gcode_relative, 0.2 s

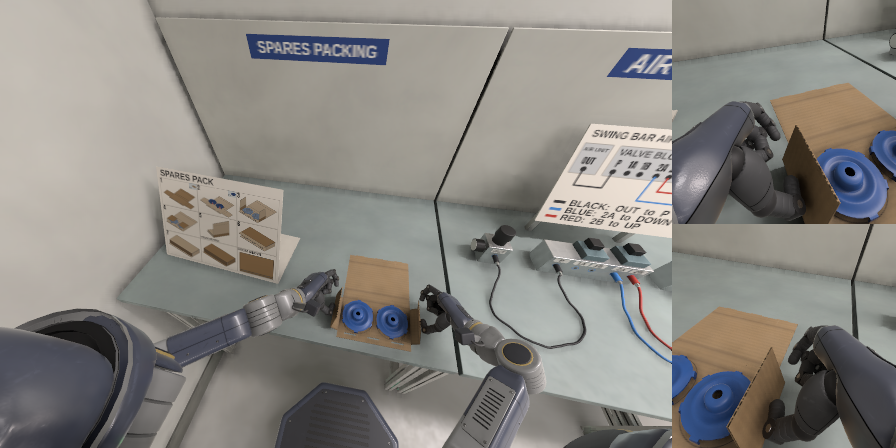R 380 -176 35, 12 57 -81, 99 -1 14, 29, tips 17 16 107, 16 78 107, 6 44 74, -10 41 66, -21 39 60. L 384 57 36, 9 -58 -81, -99 3 -13, 29, tips 17 -16 107, 16 -77 108, 6 -44 75, -10 -40 66, -22 -39 60. Base. Camera 110 13 657, 66 11 -74, 16 -99 0

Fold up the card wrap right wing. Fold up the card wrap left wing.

T1 G91 G1 X0.9 Y3.6 Z14.9 A0.0 B0.0 C0.0 S29.5
T2 G91 G1 X-0.2 Y-3.3 Z15.7 A0.0 B0.0 C0.2 S28.6
